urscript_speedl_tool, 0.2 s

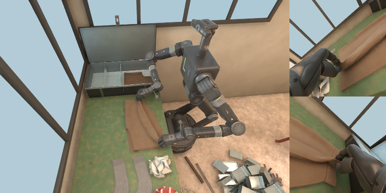R -51 1094 869, -37 93 -4, -92 -38 -11, 0, tips 19 41 123, 21 57 127, 7 54 127, -12 47 122, -28 49 110. L 118 1086 464, -44 90 -4, 89 44 12, 0, tips 19 -40 123, 21 -55 127, 7 -50 125, -12 -47 122, -28 -49 109. Base. Camera 1933, 0 77 64, 100 0 0

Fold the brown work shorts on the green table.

speedl(in_tool([-0.002, -0.008, 0.010, 0.00, 0.00, 0.00]), a=5) # right
rq_move(255) # right
set_thumb([0.000, 0.000, 0.000]) # right
set_index([0.000, 0.000, 0.000]) # right
set_middle([0.000, 0.000, 0.000]) # right
set_ring([0.000, 0.000, 0.000]) # right
set_little([0.000, 0.000, 0.000]) # right
speedl(in_tool([0.001, 0.022, 0.019, 0.00, 0.00, 0.00]), a=5) # left
rq_move(255) # left
set_thumb([0.000, 0.000, 0.000]) # left
set_index([0.000, 0.000, 0.000]) # left
set_middle([0.000, 0.000, 0.000]) # left
set_ring([0.000, 0.000, 0.000]) # left
set_little([0.000, 0.000, 0.000]) # left
set_base([0.000, 0.000, 0.00])
